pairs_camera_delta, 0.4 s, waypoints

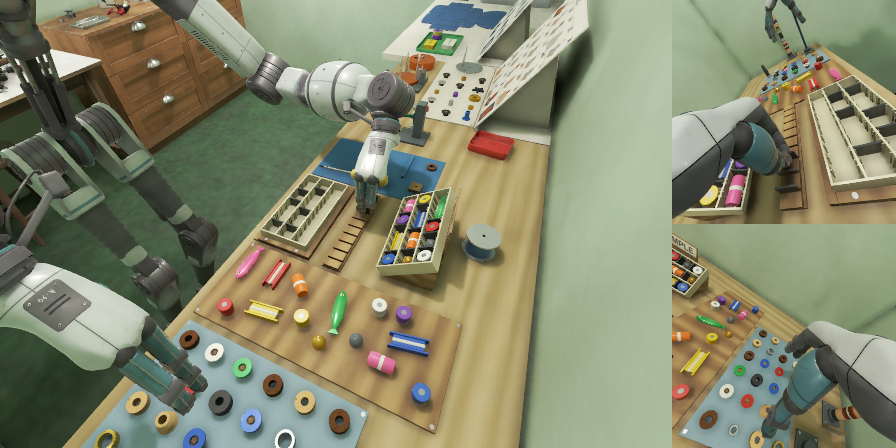R -233 169 415, 3 69 73, 89 31 -33, 119, tips 21 -14 152, 30 130 154, 6 130 155. L 67 -46 798, -5 78 62, 21 -60 77, 0, tips 21 -50 153, 25 -68 154, 9 -54 90. Base. Camera 582, -3 -69 -73

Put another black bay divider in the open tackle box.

R: position x=+0 y=+0 z=+0 thumb thumb_x=+0 thumb_y=+0 thumb_z=+0 index index_x=+0 index_y=+0 index_z=+0 middle middle_x=+0 middle_y=+0 middle_z=+0 | L: position x=-11 y=-20 z=-21 thumb thumb_x=+2 thumb_y=-16 thumb_z=-6 index index_x=+3 index_y=+15 index_z=-6 middle middle_x=+0 middle_y=+0 middle_z=-6 | base forward=+0 left=+0 turn_left=+0.0
